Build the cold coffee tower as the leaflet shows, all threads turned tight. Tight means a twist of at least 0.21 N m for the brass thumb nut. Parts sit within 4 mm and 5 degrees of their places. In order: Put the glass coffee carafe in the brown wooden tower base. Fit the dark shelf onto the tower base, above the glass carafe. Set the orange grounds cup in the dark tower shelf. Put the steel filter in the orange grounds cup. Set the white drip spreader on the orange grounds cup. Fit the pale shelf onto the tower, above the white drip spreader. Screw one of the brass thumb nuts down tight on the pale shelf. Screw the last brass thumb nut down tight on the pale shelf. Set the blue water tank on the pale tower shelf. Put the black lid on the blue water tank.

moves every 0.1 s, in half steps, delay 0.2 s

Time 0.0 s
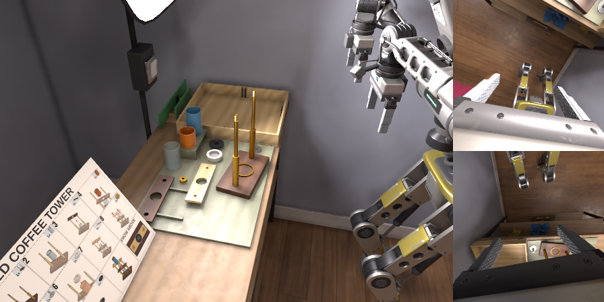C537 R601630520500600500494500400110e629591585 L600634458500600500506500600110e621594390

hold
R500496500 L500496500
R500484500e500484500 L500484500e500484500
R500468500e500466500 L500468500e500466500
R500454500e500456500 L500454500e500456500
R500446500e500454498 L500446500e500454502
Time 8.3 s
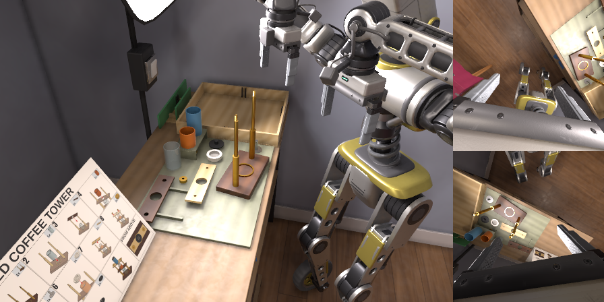C537 R532606464500600500544500410110e524567535 L561609409500600500456500590110e613569361

B505500506
B505500506
B505501506
B506501506
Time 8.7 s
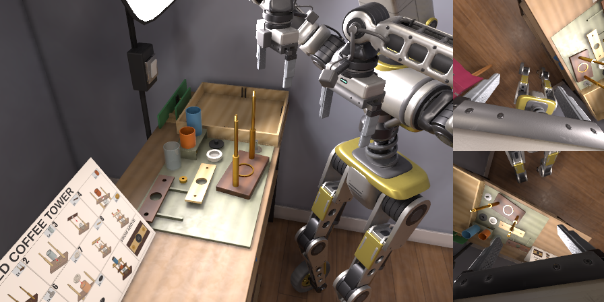C537 R530606462500600500545500411110e522567533 L560609408500600500455500589110e613569360

B505500506
B505499506
B505500506
B505500505
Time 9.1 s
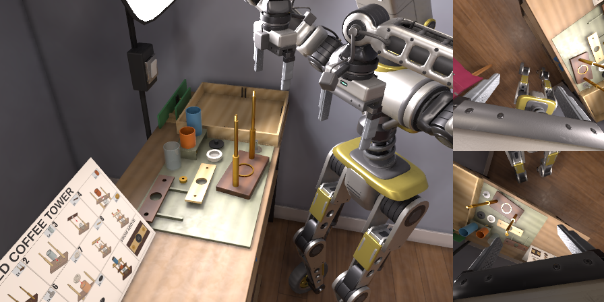C537 R528606459500600500547500412110e518567529 L560609405500600500453500588110e613569359

B504500505
B504500505
B504500504
B504500504
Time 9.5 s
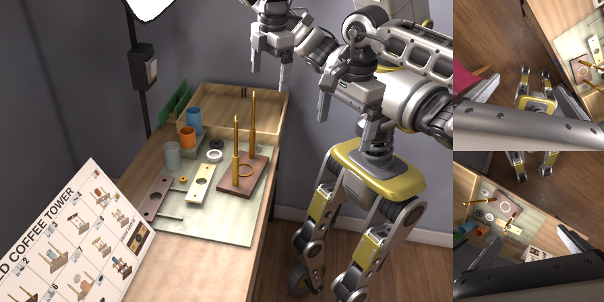C537 R526606457500600500549500413110e516567527 L559609404500600500451500587110e613569358

B503500504
B503500503
B502500503
B502500503
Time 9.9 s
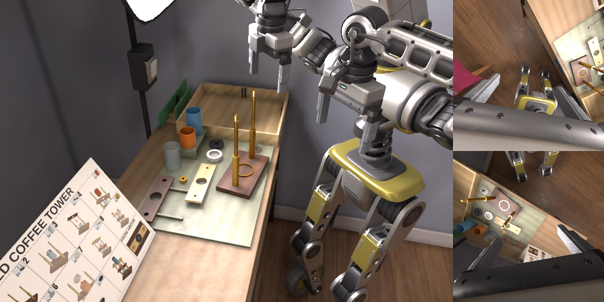C537 R525606455500600500549500413110e514567525 L558609402500600500450500587110e613569357

B502500502
B502500501
L500500500 B501500501
hold
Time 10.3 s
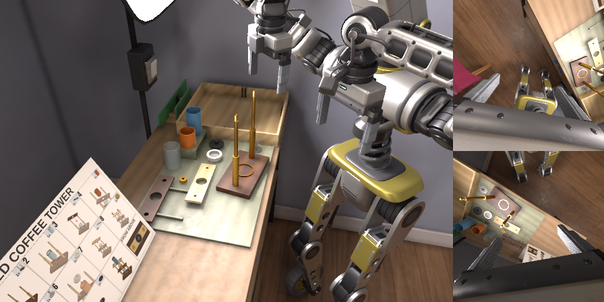C537 R525606454500600500550500413110e513567524 L558609401500600500450500587110e613569357

hold
hold
hold
R495506505500506500474
R486516510500516500500
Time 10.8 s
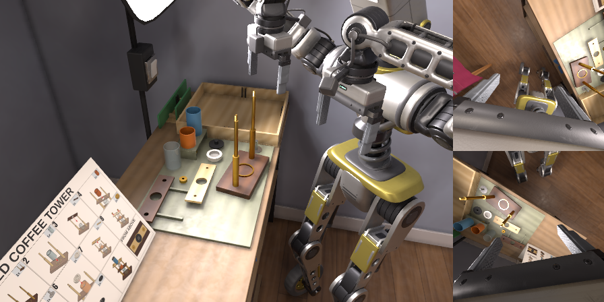C537 R525606454500600500550500413110e512567524 L558609401500600500450500586110e613569357

R473530521500530500500
R460542529500544500500
R446558541500560500500
R435572549500572500500e497534557
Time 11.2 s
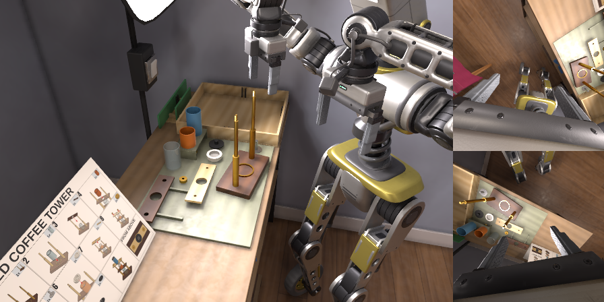C537 R521610457500600500536500407084e511570529 L558609401500600500450500586110e613569357

R428580554500580500500e500538559
R424582557500584500500e499544555
R424584557500586500500e498548549
R424584557502586502500e499546545
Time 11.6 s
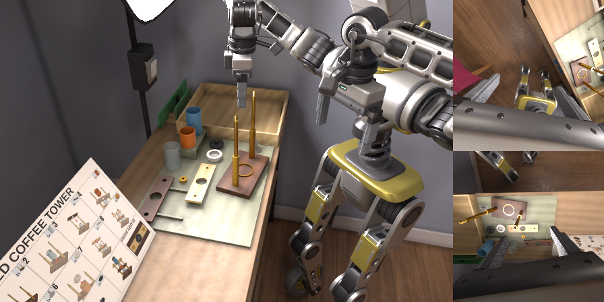C537 R506626468500600499482499402084e510579541 L558609401500600500450500586110e613569357

R424584557502586502500e503542542
R424584557500586500500e502546534
R422584557500586500500e499554531
R423584559500586502500
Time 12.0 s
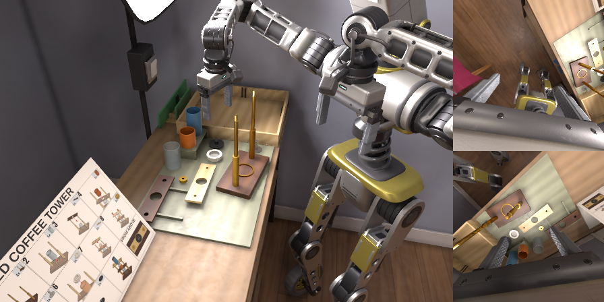C537 R490644480500600500426500432084e510589550 L558609401499600500450500586110e613569357

R424582557500586502500e497552519
R424582557500586502500
R422584557500586502500
R424582555500584502500
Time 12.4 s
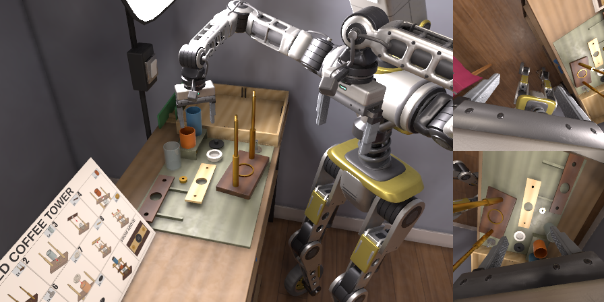C537 R473662492500600500400500490084e510599554 L558609401499600500450500587110e613569357

R431572548500576500500e488534490
R442562540500564500500e488528486
R455548532500550502500
R467534522500536502500
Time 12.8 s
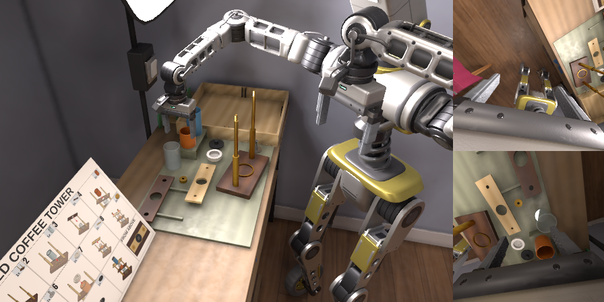C537 R458679504501600500412501548084e507606552 L558609401500600500450500586110e613569357

R480520511500522502500
R489510506500512502500
R494504503
hold
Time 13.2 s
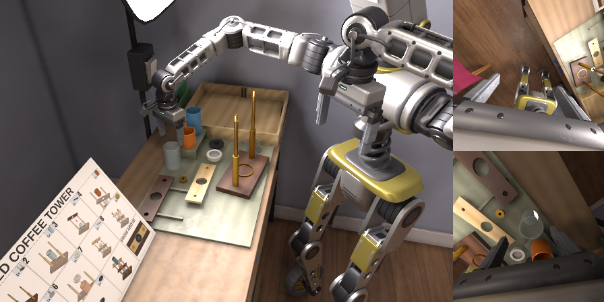C537 R451686508500600500426500568084e506608550 L558609401500600500450500586110e613569357

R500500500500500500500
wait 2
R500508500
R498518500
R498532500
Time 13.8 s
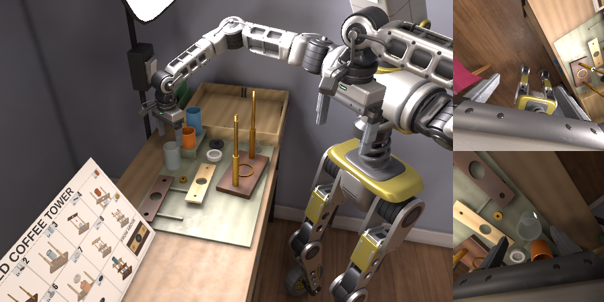C537 R451687509500600500427500569084e506608550 L558609401500600500450500586110e613569357

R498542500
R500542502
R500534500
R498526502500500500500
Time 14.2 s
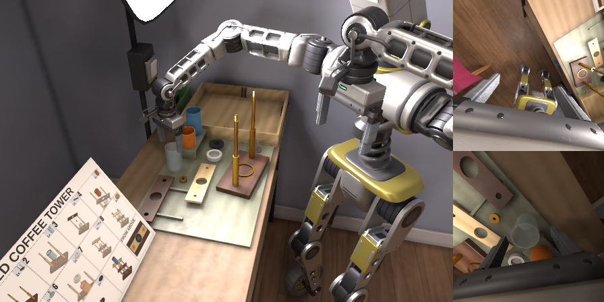C537 R451694509500600500427500568084e505610548 L558609401500600500450500586110e613569357

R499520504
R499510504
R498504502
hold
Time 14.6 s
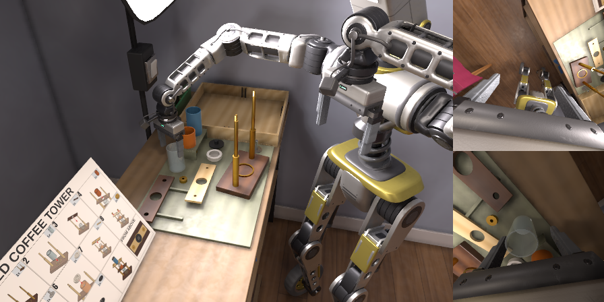C537 R451698509501600499427501568084e504612547 L558609401500600500450500586110e613569357

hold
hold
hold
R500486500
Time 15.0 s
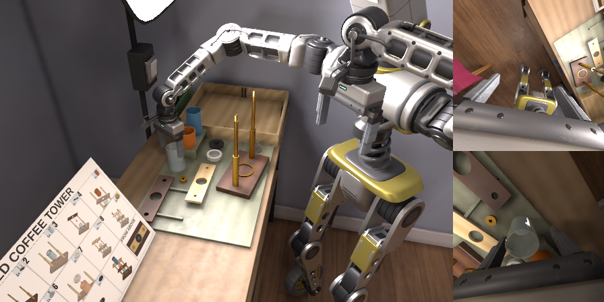C537 R451699509500600500427500568084e504612547 L558609401500600500450500586110e613569357

R500472500
R500456498
R500452498
R500460500
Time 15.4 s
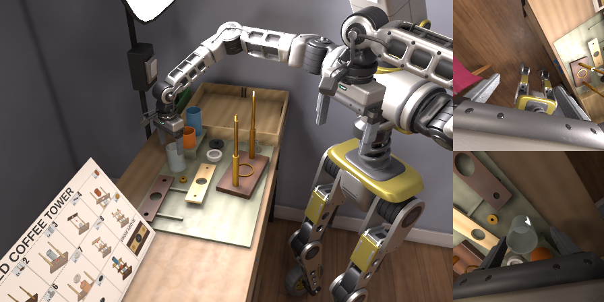C537 R451693509500600500427500568084e505611548 L558609401500600500450500586110e613569357

R500476502
hold
R500498500
hold
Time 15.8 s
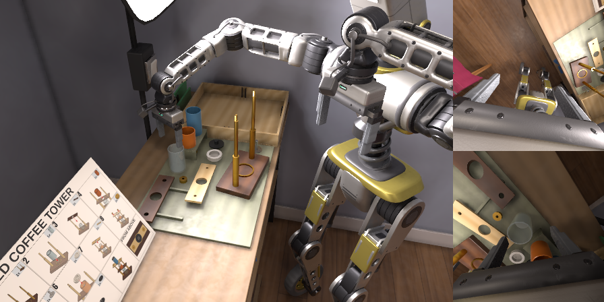C537 R451687509500600500427500568084e506609550 L558609401500600500450500586110e613569357

hold
R505502495
R511506492
R516510489
R518510487
R514508490
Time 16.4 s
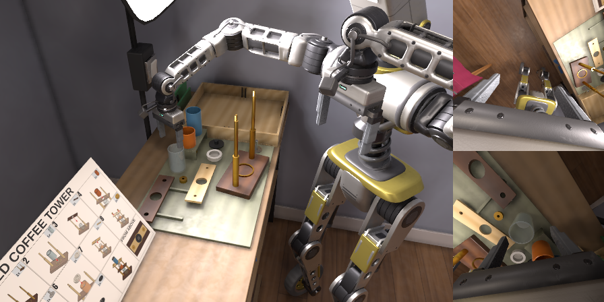C537 R452688508500600500427500568084e506609550 L558609401500600500450500586110e613569357

R509506492e500494498
hold
hold
hold
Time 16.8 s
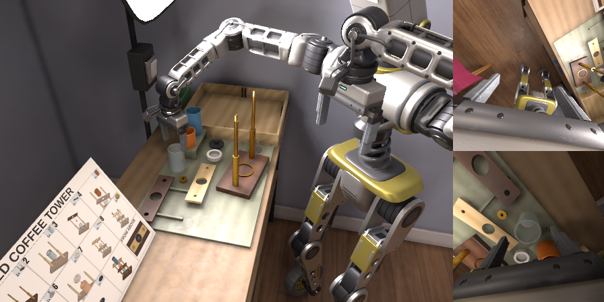C537 R455690506500600500427500568084e506608550 L558609401500600500450500586110e613569357

R500510500
R500522502
R500534502
R500538500
